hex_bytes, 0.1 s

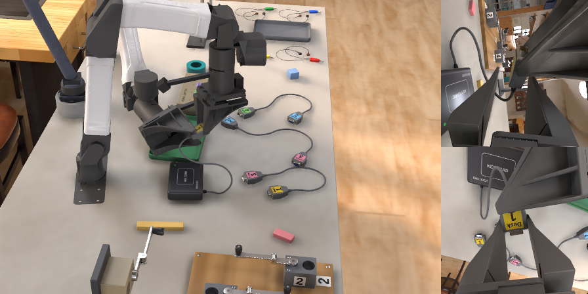R -21 841 1242, 0 100 -5, -42 5 91, 31. L -40 858 1232, 48 -1 -88, -29 -95 -14, 40. Camera 1778, 1 59 81, 100 -2 0

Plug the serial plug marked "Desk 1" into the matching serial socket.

800800800800800800B7C8048188007D68077FDE0A
